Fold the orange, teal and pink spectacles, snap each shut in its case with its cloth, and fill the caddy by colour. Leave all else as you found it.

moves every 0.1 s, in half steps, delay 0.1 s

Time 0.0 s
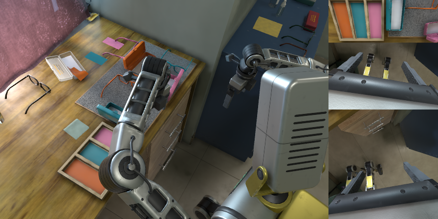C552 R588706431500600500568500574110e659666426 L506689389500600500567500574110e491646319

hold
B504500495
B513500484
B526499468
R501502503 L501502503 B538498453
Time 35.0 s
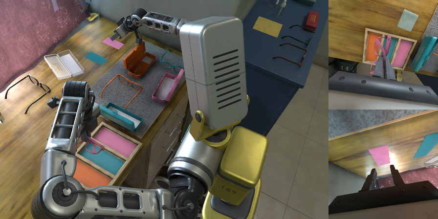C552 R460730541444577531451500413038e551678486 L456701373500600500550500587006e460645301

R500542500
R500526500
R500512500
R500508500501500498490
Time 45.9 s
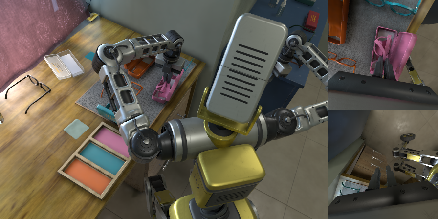C552 R621707455476597492530500404017e680678409 L524725465500600500593500463006e470659420

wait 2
L501510498
L504522498
L504536498
L503542499
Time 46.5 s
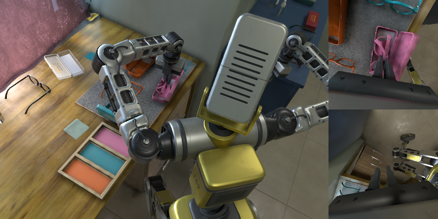C552 R621707455476597492530500404017e680678409 L525728465500600500593500463006e470660421

L500536500
L501524498500500500510
L500512500500500500507
hold
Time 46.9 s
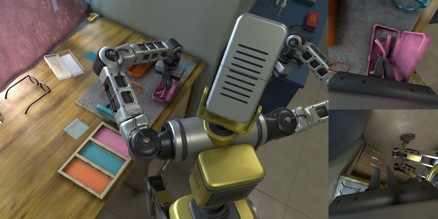C552 R621707455476597492530500404017e680678409 L525734465500600500593500463016e470663422

L500500500
Le501492498
hold
hold
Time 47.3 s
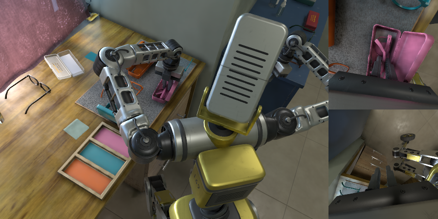C552 R621707455476597492530500404017e680678409 L525735465500600500593500463013e470663422

hold
R487498501 L500484500
R469496504 L500464500
R442494508 L499434502
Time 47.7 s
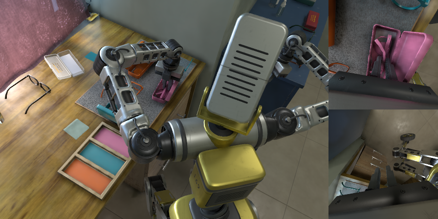C552 R619706455475597492529500404017e680677411 L525732465500600500593500463013e470661421

R420492510 L499414502
R407490511 L492410505503496499500
R401488513 L481420511504492500525
R400488514e446464570 L451444528511478505500e485466476
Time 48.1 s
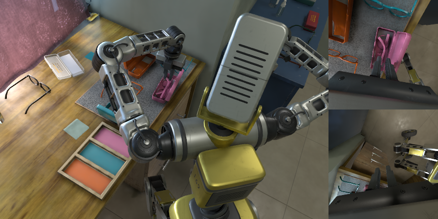C552 R605705457476597492530500404017e674673422 L525717465500600501593500464013e470655419

R401490513 L423468546519464507500
R400488511 L408486555523456508500
R400490511 L403496559523454508500
R404490512 L400500559523454508500
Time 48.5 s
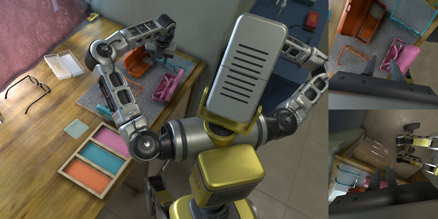C552 R583702459476597492530499404017e661666437 L510709474494599512599508487038e465650414

R413490513 L399502556525454509500
R434492510 L400500555525454509500
R459496504e467484514 L402500556525454509500
R482498502 L400500555525454509500
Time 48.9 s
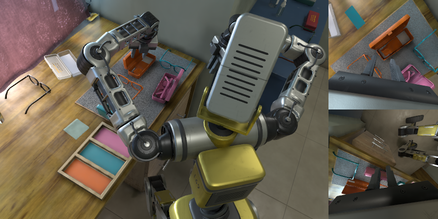C552 R565701462476597492530499404017e646662447 L489709486482595525596513523038e461651411

L400500555525454509500e505506508
L400498555525454509500e510508514
L401498553525454509500e515516521
L400502552523454508500e521524526
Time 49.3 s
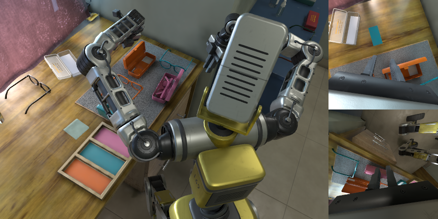C552 R563700462476597492529500404017e644660447 L464708499463587533579510561038e462654414

L401506553523456508500
L410518547522458510500
L425534539519464507500
L455558526513478506500
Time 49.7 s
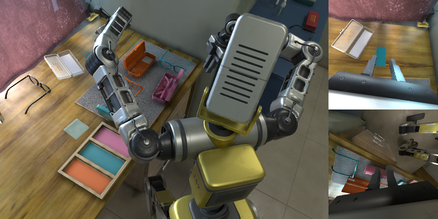C552 R563700462476597492530500404017e644660447 L446710508449580533558503582038e466660419

L482576512
L498568503
L502546501500500500500
L503522499
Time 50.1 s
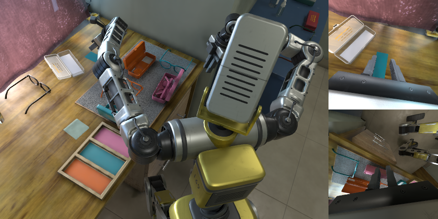C552 R563700462476597492530500404017e644660447 L439724512444576532549500587038e470671423

hold
L500500500
hold
hold
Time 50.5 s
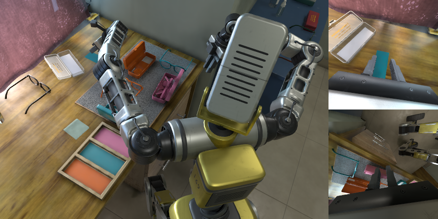C552 R563700462476597492530500404017e644660447 L440726512444576531549500587038e470671423

L501518498
L501534498
L500550500e499532502
L500552500e500538504
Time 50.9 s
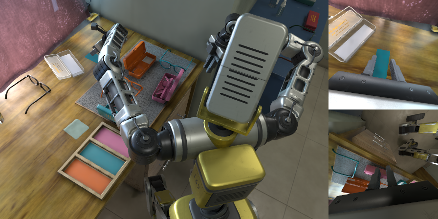C552 R563700462476597492530500404017e644660447 L440731512444577531549500587038e470673424

L498544499
L500526500
L502512501
L500506500500502500489
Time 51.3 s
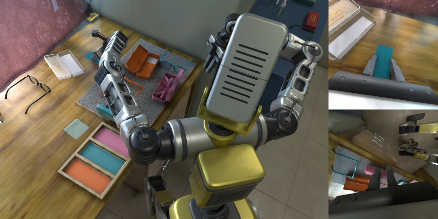C552 R563700462476597492530500404017e644660447 L440739512444576532549500587038e470679424

hold
L499506502500500500490
L497506501498500499490
L497506501498500499490
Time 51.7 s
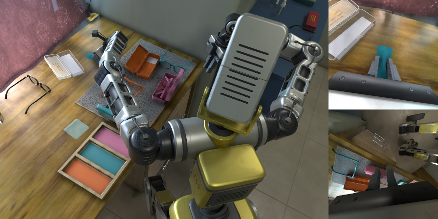C552 R563700462475597492530500404017e644660447 L439739512444576532549500587017e470679424

L497506501498500499491
L497506501500500500494
hold
L497506501498500499495
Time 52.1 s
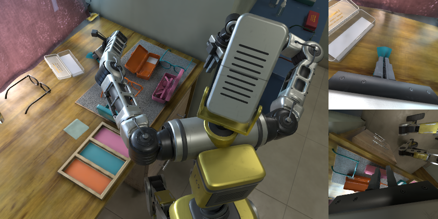C552 R563700462475597492530500404017e644660447 L439739512444576532550500587004e470680424

hold
hold
hold
L500490500
L500470500
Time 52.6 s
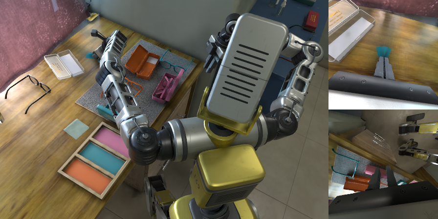C552 R563700462475597492530500404017e644660447 L439739512444576532549500587002e471680425

L500436500
L501410498
L498394499
L499394497
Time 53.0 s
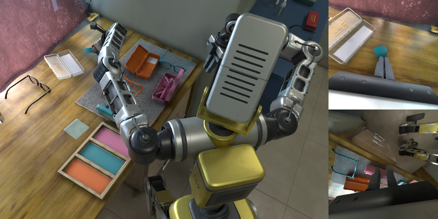C552 R563700462476597492530500404017e644660447 L439727512444577532550500587002e469673423

L505406489499500497500
L511424476498500496500
L522448448495498490500
L536470418489498484500
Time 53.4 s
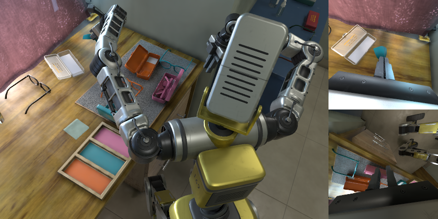C552 R563700462476597492530500404017e644660447 L440707510445578531550500587002e467663420

L542486401487500480500
L544498395488500478500e439466432
L544504395488498478500
L545504393488498478500
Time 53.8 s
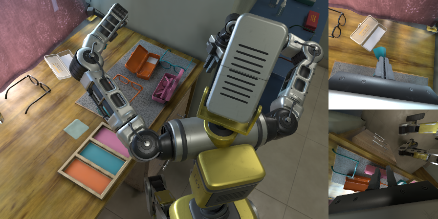C552 R563700462475597492530500404017e644660447 L450702488458587525549499587002e451652403

L546502396485498479500
L546502396485498479500
L547502394486498477500
L545502393486498477500e465502439
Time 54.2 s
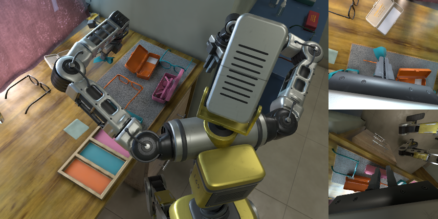C552 R563700462475597492530500404017e644660447 L459702465471594516549500587002e442652390

L544502395488498478500e470504440
L546502396487498480500e472510444
L547504394485500479500e474516445
L547508397486500477500
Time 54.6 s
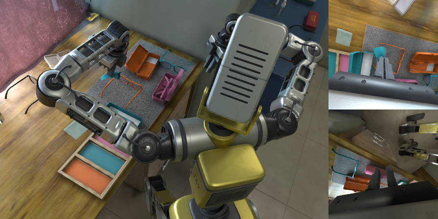C552 R563700462476597492530500404017e644660447 L469702443486599508548499588002e436654377

L541522410489498481500
L533540426489498484500
L519564455
L507578481
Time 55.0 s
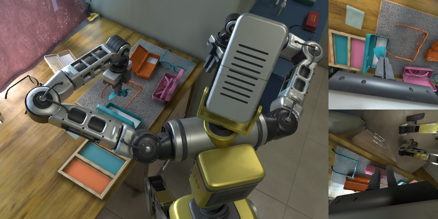C552 R563700462475597492530500404017e644660447 L477708425499600501548500588002e432661369

L502568497
L502546501e497508501
L500522500
L500506500
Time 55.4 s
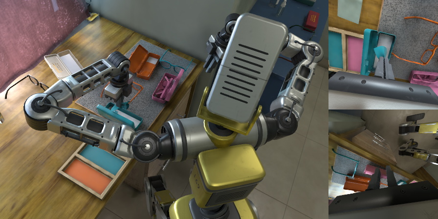C552 R563700462476597492530500404017e644660447 L477721424499600500548500588002e431663369

hold
hold
L500512500
L499526502
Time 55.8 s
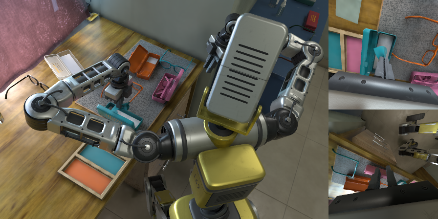C552 R563700462476597492530500404017e644660447 L477721424499600500548500588002e431663369

L497544501
L498554499
L501548498
L500532500501500498515
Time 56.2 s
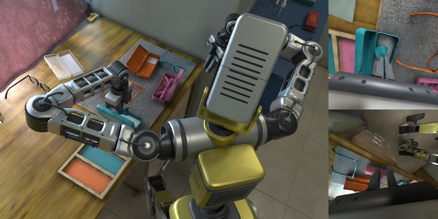C552 R563700462476597492530500404017e644660447 L477731424499600500548500588002e431666370

L500514500
L500504500500500500500
hold
hold
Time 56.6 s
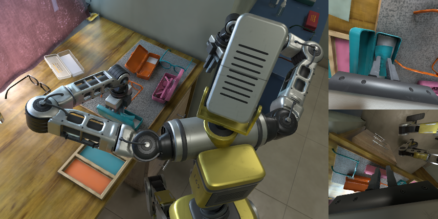C552 R563700462476597492530500404017e644660447 L477734424500600500548500588017e430668371

hold
R486502500500504500500 L500482500
R468504501498512499500 L500462500
R442508501496522500500 L499432502e504476493
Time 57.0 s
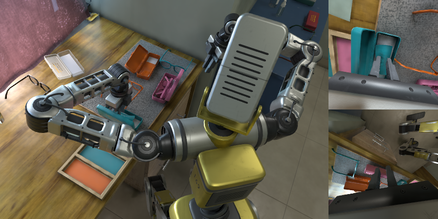C552 R561701462475597492527499404017e644660447 L477731424500600500548500588017e430667370

R418510502493530500500 L498406503e503468488
R405512503492534497500 L490396512505500496500e504474483
R401512503492536497500 L478402524513502491483e501486477
R396512502493536500500 L460412543523502486500
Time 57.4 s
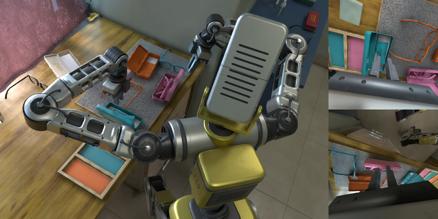C552 R543703463476597493505494400017e630658452 L476712426502600503548496588017e431662368

R396512502493536500500 L447422561534502481500
R398512503494538498500 L438432570537502479500
R398512503494538498500 L436434573539502477500
R398514503493536500500 L435434575539502477500
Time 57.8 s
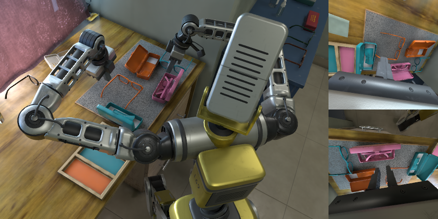C552 R521705463475597494478489403017e609656454 L464696439516595527547469583000e430664361

R401518503493536500500 L433434574540502478500
R410530504493534500500 L437434571540502478500
R424540503496528500500 L442438565537502479500e501494506
R453540503497516501500 L456452550529500485500e501496506
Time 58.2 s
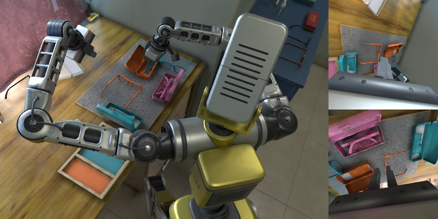C552 R501711463474597495454484413017e587658451 L450681454532580552540439569000e429667360

R480532501500508500500 L469468533520500491500e501496506
R494518501 L487486516e501500503
L497494505
L500500500500500500500
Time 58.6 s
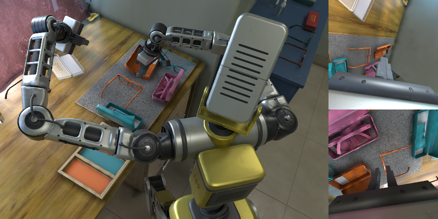C552 R496716464475597496449483416017e580662450 L445675460536571560537430561000e430666361

hold
hold
R496514500
R490532501
R484552499
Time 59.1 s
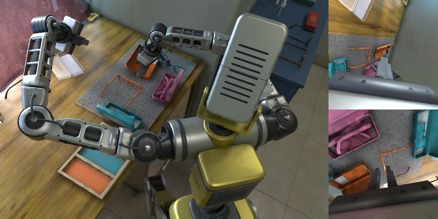C552 R496718464474597496449483416017e580664450 L445675460536571561537429561000e430666361

R481562500
R484550499
R490532501
R496514500
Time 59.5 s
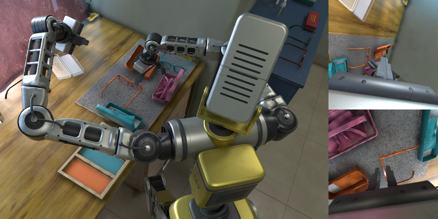C552 R492728464475597496449483416017e576669449 L445675460536571561537429561000e430666361

hold
R500500500
R500500500499500502483
hold
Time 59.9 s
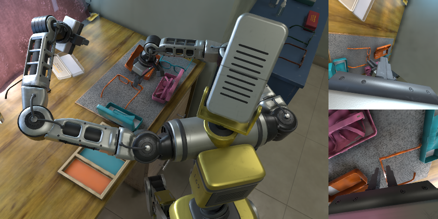C552 R492730463475597496449483416017e576670449 L445675460536571561537429561000e430666361

R500500500500500500500
hold
hold
hold
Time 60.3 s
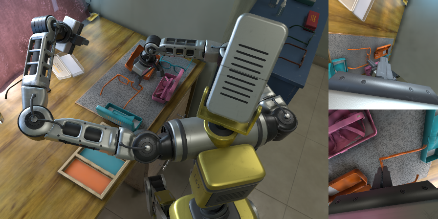C552 R492730464474597496449483416003e576670449 L445675460536571561537429561000e430666361

R500486500
R500470500
R500444500
R502422501
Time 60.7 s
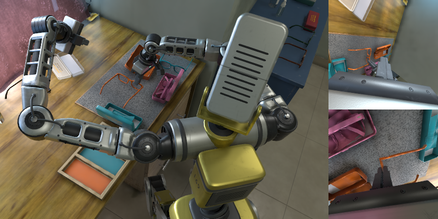C552 R492726463474597496449483416003e576667449 L445675460536571561537429561000e430666361

R500408500
R501408498497500501500
R507426500488500507500
R512446503477500514500
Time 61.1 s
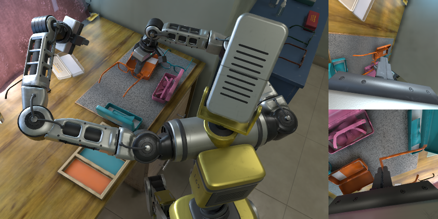C552 R492707463473596495449481416003e577660447 L445675460536571561537429561000e430666361

R520468506463500524500
R525482506453500529500 L502500501
R526492507452500531500 L516500505
R525494506455500528500 L532500509
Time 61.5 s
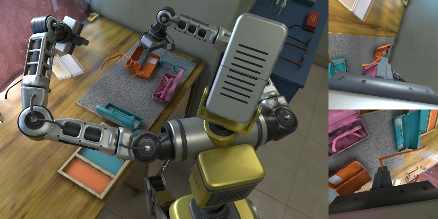C552 R496701464460587473454455424003e584664452 L445675460536571561537429561000e430666361

R519498503465500520500 L552512519
R512500503478500512500 L564526530
R504500500491500506500 L554532528
R502500501 L530526520
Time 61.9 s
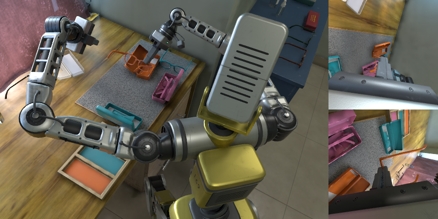C552 R500700465447570452463430439003e590673455 L455678464536571561537429561000e430665364

R500500500500500500500 L513514509
L505506503
hold
hold
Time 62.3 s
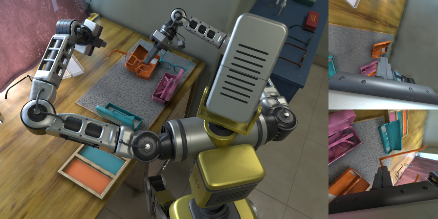C552 R500700465446569451464429439003e591674456 L459682467536571561537429561000e430665366

L507506504
L519516507
L536528511
L547534509
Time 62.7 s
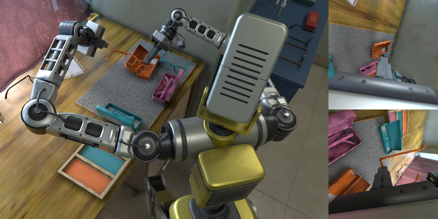C552 R500700465447569451464429439003e591674456 L463685469536571561537429561000e430665367

L557528496e502494501
L566518483
L570518483
L568528491
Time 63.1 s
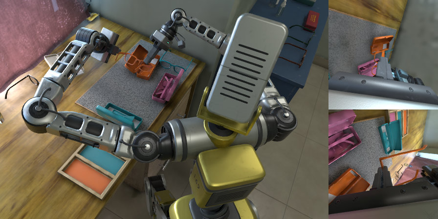C552 R500700465447569451464429439003e591674456 L475689467536571561537429560000e431664367

L559538505
L548538514
L532532516
L517520514
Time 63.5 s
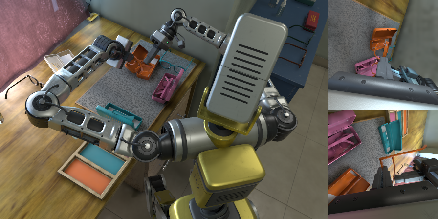C552 R500700466447569451464429439003e591674456 L487698469536571561537429561000e432663373

L507510507
hold
L500488496
L503470485
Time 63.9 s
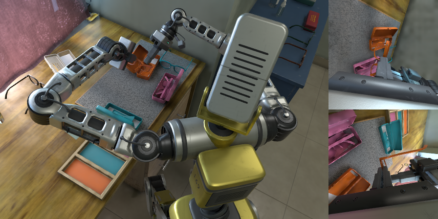C552 R500700466447569451463429439003e591674456 L488698469536571560537429561000e432663374

L512446470e500482478
L527434455
L550440444
L571456441
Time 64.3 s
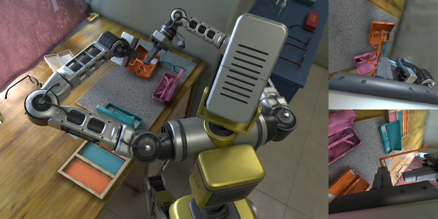C552 R500700465446569451464429439003e591674456 L494686461536571561536429561000e432659370

L576476445
L570494447
L540514452
L503528462e491512473
